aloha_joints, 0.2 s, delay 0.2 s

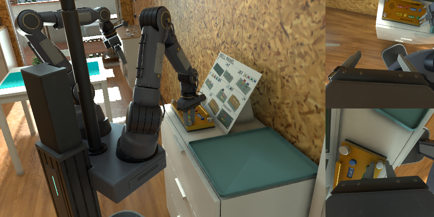R joints -46 37 -44 119 8 35 96, 385 -154 861, 0 -1 -100, -100 9 0, 31. L joints 1 -15 13 111 -11 72 -19, 336 212 1123, 27 -15 -95, -50 -86 0, 110. Torso joints 486. Base. Camera -556 -875 1493, 66 62 -43, 66 -75 -7
[0.018, -0.269, 0.223, 1.929, -0.186, 1.249, -0.334, 1.00, -0.795, 0.652, -0.759, 2.076, 0.136, 0.615, 1.683, 0.28, 0.486, 0.000, 0.000, 0.000]

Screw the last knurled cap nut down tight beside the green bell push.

[0.019, -0.269, 0.223, 1.929, -0.186, 1.249, -0.333, 1.00, -0.597, 0.568, -0.503, 2.077, -0.152, 0.615, 0.946, 0.28, 0.486, 0.000, 0.000, 0.000]
